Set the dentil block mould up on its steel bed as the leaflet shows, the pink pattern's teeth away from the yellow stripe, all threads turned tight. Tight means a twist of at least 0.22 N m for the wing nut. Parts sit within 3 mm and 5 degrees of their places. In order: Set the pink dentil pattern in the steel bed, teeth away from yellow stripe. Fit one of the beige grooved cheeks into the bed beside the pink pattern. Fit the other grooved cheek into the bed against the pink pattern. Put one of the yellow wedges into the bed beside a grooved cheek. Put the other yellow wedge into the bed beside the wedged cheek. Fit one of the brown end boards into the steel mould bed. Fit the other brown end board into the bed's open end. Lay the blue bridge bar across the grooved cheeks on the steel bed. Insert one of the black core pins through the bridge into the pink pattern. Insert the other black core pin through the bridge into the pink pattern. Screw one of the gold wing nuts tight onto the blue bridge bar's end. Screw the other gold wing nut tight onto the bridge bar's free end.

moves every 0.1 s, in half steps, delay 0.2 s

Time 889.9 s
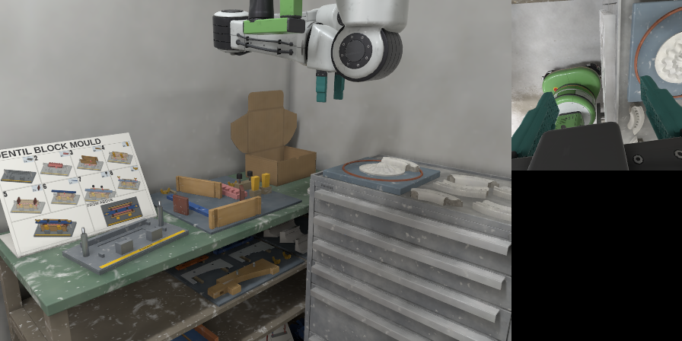C516 R554533564500600500563500578094e483485523

B514500500
B517500500
B521500500
B525500500
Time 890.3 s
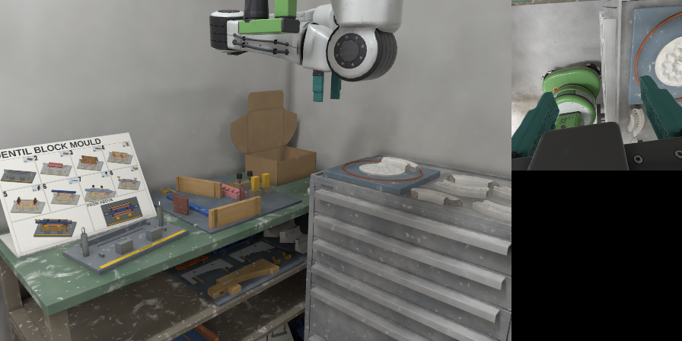C516 R550533567500600500563500578094e478485526

B529500500
B531500500
B533500500
B536500500
